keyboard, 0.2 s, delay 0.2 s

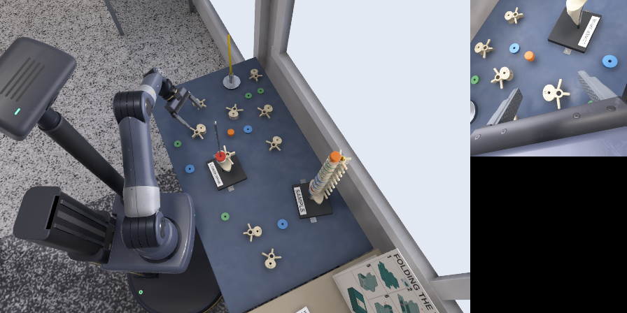R -218 1131 726, 56 78 -28, -43 -1 -90, 99. Base. Camera 1287, -3 91 42, 100 3 0

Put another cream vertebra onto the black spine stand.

> a5 f23 w3 e5 l1
